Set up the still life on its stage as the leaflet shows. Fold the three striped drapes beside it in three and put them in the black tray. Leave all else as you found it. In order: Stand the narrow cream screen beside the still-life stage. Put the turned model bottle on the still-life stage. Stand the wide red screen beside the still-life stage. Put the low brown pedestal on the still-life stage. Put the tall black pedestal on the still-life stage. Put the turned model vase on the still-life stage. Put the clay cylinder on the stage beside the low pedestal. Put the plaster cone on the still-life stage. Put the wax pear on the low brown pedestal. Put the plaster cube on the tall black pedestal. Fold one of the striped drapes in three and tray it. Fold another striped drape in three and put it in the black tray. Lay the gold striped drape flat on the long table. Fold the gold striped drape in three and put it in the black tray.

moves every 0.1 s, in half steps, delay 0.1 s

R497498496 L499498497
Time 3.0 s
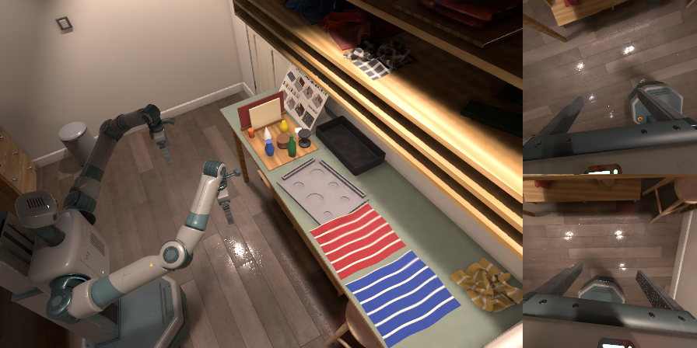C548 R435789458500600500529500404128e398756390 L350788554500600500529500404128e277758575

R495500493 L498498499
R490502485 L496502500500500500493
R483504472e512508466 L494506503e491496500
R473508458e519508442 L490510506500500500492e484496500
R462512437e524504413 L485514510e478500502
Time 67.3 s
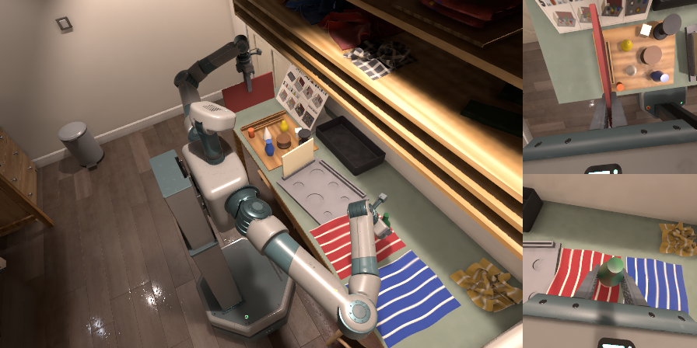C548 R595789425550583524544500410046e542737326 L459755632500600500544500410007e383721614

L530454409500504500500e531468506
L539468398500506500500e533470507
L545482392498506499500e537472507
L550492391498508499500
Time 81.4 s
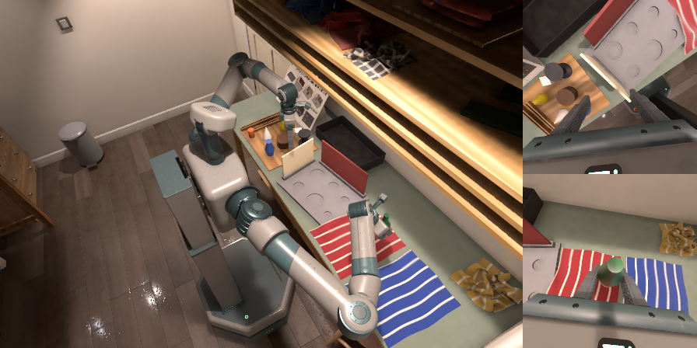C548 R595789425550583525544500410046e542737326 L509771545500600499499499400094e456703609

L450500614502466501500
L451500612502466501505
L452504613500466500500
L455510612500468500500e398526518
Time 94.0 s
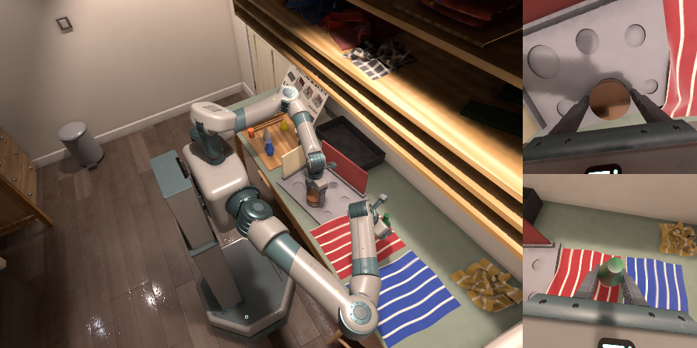C548 R595789425550583524544500410046e542737326 L534822490500600499544500410099e508728567

L497464501
L497450501
L499430502501498498500
L499414502
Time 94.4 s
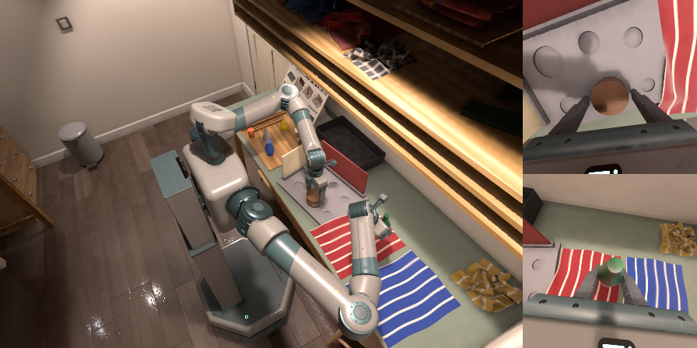C548 R595789425550583524544500410046e542737326 L534817490500600499544500410099e508725567

L495398504
L490386513e480424514
L483384530e468422528
L477386549
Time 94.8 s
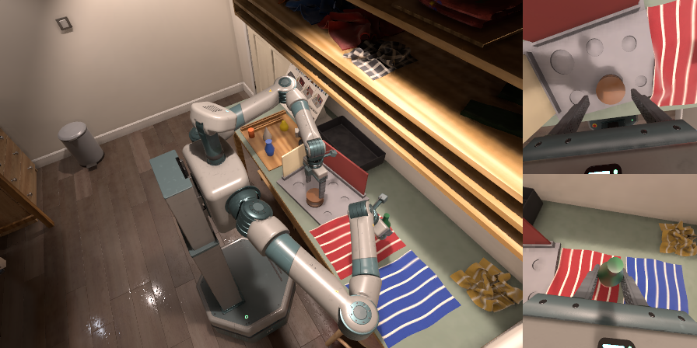C548 R595789425550583525544500410046e542737326 L533801491501600500544500410099e506716569

L469396567
L462406580500500500497
L460414588
L457420593502500501496
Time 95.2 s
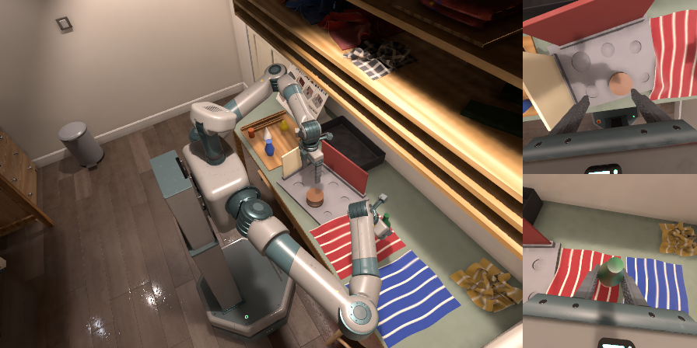C548 R595789425550583525544500410046e542737326 L529785501501600500544499410096e498705577

L456430599
L455442605
L452460610e400490579
L451474615e394496578
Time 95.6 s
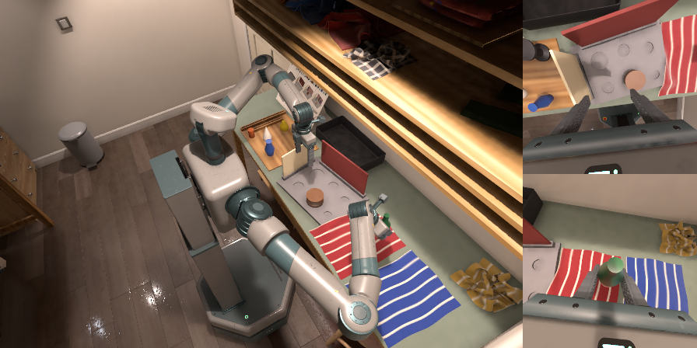C548 R595789425550583525544500410046e542737326 L523774516501600500544500410095e484699590

L449488618
L450496621
L450500621
L453502620500500500500
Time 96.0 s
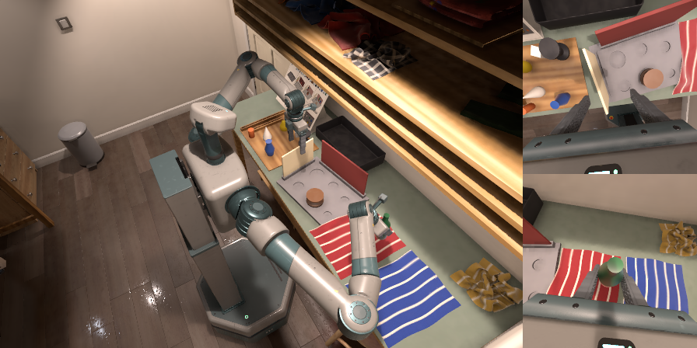C548 R595789425550583525544500410046e542737326 L516772535501600500544500410095e467699602

L455504621
L462508621
L479516623e406530537
L499526621
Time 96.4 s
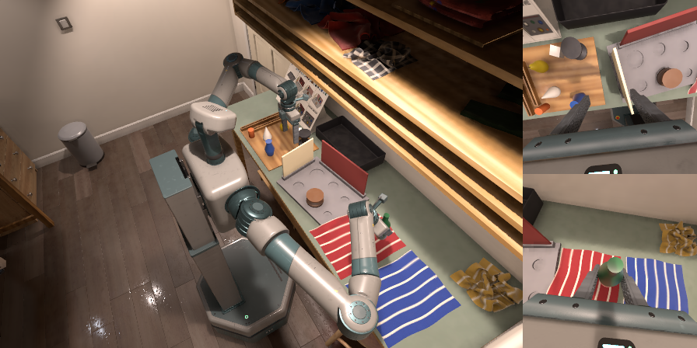C548 R595789425550583525544500410046e542737326 L509774556501600499544499410095e445706613

L525534615
L543542607
L558546601
L564550598
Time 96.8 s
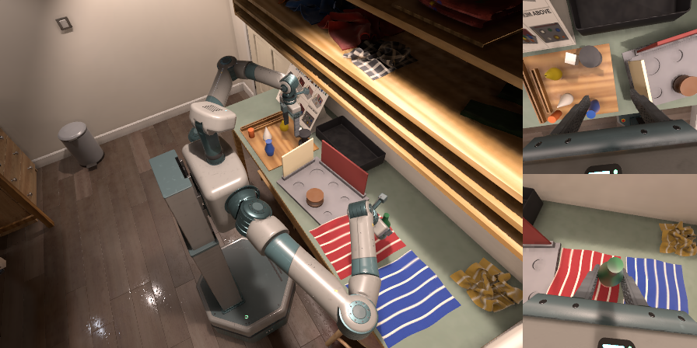C548 R595789425550583524544500410046e542737326 L514779572500600499544499410095e440710615

L565552596
L565556592e535526495
L558572576
L550588558
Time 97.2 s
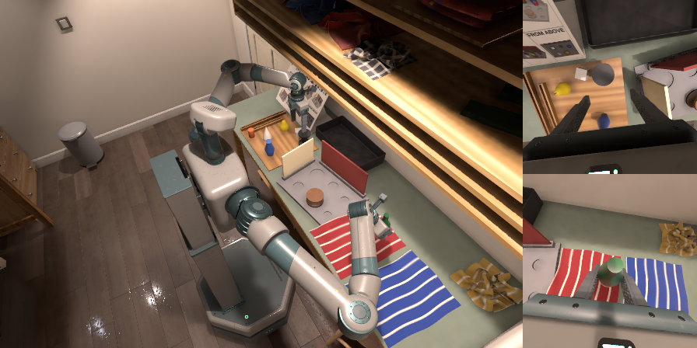C548 R595789425550583524544500410046e542737326 L524787587500600499544499410095e443715615

L535598536
L523598520
L511588509
L505574503
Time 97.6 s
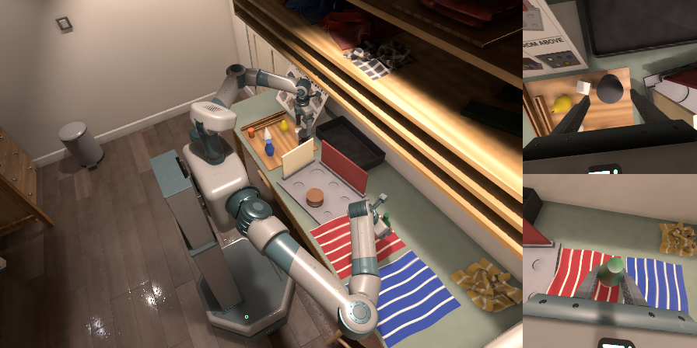C548 R595789425550583524544500410046e542737326 L530802593500600499544500410095e448721615

L502556501
L501538498e511514497
L498522499
L498510499
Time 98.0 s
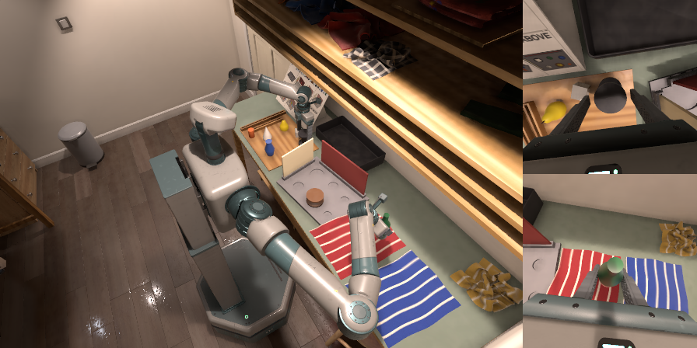C548 R595789425550583524544500410046e542737326 L530811593500600500544500410095e449727614

L498502499
hold
hold
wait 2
L498498499500500500493
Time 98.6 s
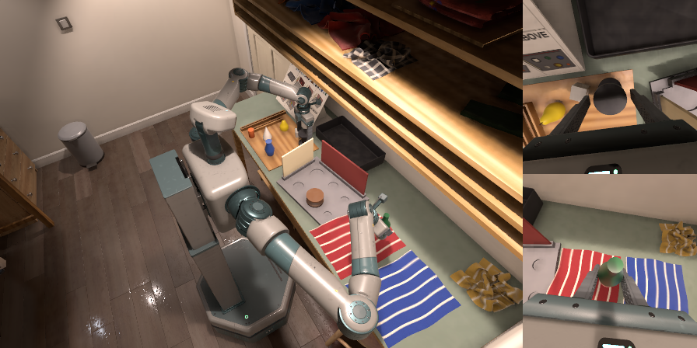C548 R595789425550583524544500410046e542737326 L530812593500600500544500410095e449726614

hold
L498498499500500500493
hold
L497498501500500500493
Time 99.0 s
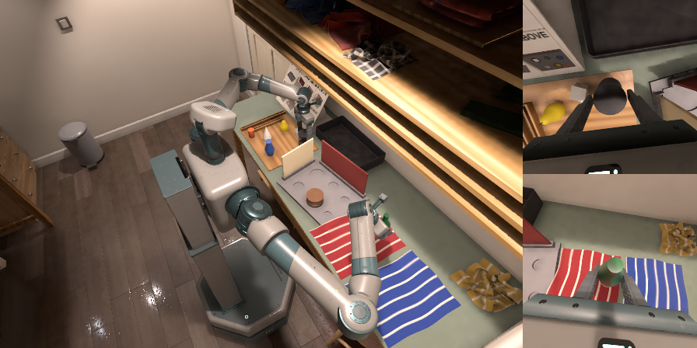C548 R595789425550583524544500410046e542737326 L530812593500600500544500410081e449726614

hold
L497498501500500500493
hold
L498498499500500500493
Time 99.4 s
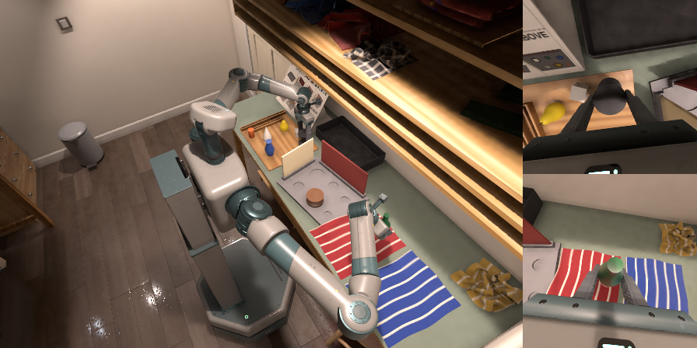C548 R595789425550583524544500410046e542737326 L530812593500600500544500410071e449726614

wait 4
L497490501
L497482501
L497464501
L497448501
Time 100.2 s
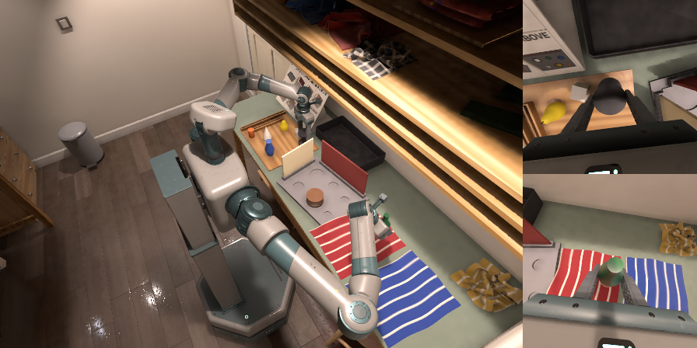C548 R595789425550583524544500410046e542737326 L530810593500600500544500410071e449726614

L496430500
L493414496
L480402486
L465398473e476452502
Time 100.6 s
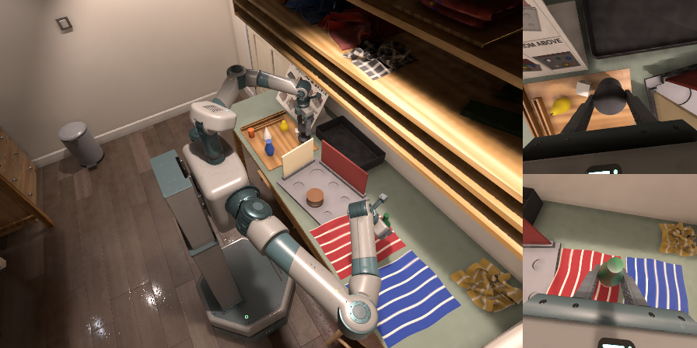C548 R595789425550583524544500410046e542737326 L530800593500600500544500410071e448722615

L444406457e462456506
L428420441e455460507
L416432432e452470508
L413438426e453470506
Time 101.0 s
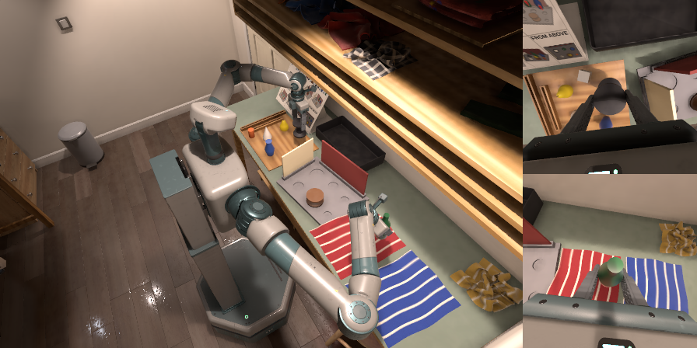C548 R595789425550583524544500410046e542737326 L522786586501600500544500410071e442715615

L418434426
L427426427
L436414430
L445406430
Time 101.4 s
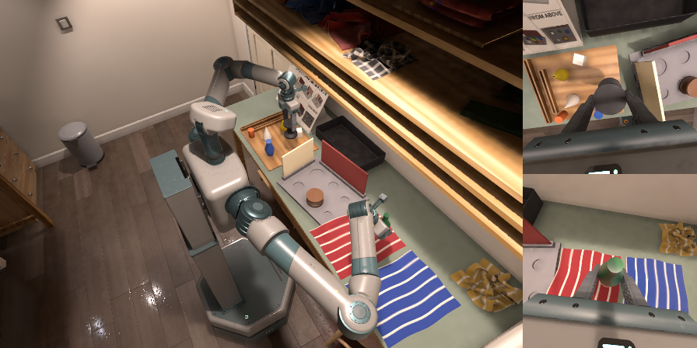C548 R595789425550583524544500410046e542737326 L508774574501600500544500410071e434709616

L457404425
L468410418
L491428406e550440476
L513450395e576442467
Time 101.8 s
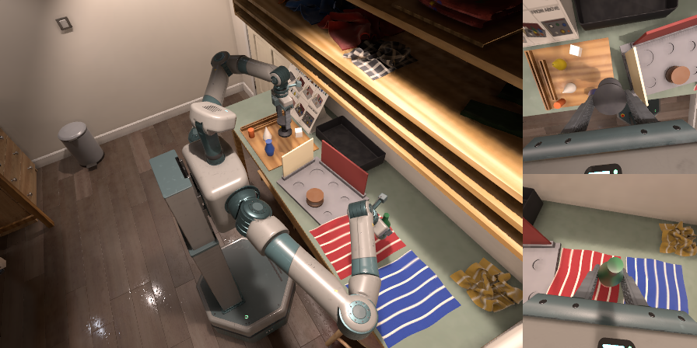C548 R595789425550583524544500410046e542737326 L503762563501600500544500410071e434703615

L533470388
L544486385
L551494384
L554498384
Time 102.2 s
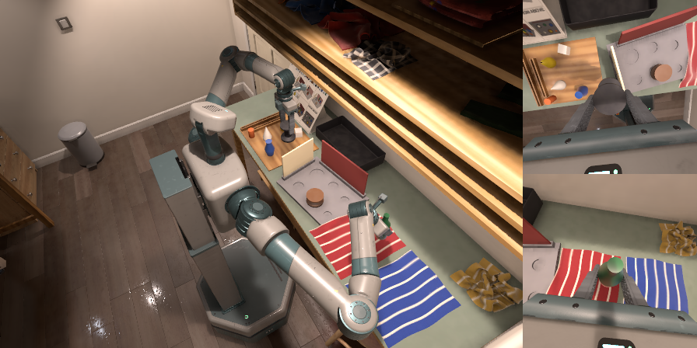C548 R595789425550583524544500410046e542737326 L508757546500600500544500410071e448694609

L553498385
L553502385e608470430
L555516393
L553538406
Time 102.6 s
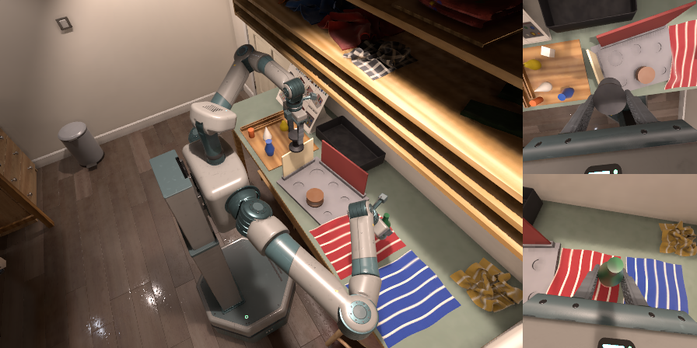C548 R595789425550583524544500410046e542737326 L517757528500600500544500410071e466690599

L548568435
L540592465
L539608497
L540610518
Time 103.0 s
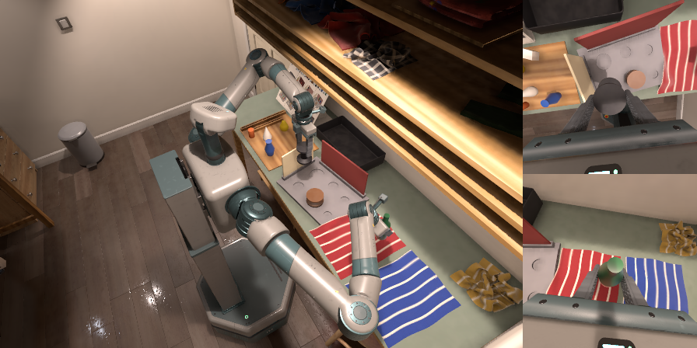C548 R595789424550583524544500410046e542737326 L525768518500600500544500410071e480691590

L548604536
L557594550
L562588560e507560513
L561586562
